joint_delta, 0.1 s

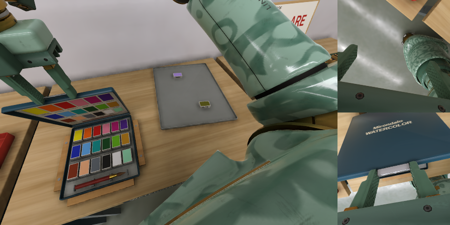R joints 126 9 -89 88 -106 118 63, 455 16 246, 1 0 -100, -39 -92 0, 50. L joints 30 133 -17 131 149 -82 44, 324 403 193, 0 0 -100, 0 -100 0, 110. Torso joints 245. Base. Head -39 53. Camera 164 -47 431, 47 -38 -80, -63 -78 0

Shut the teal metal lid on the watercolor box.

R468485524580497479605496 B500500500 E501500
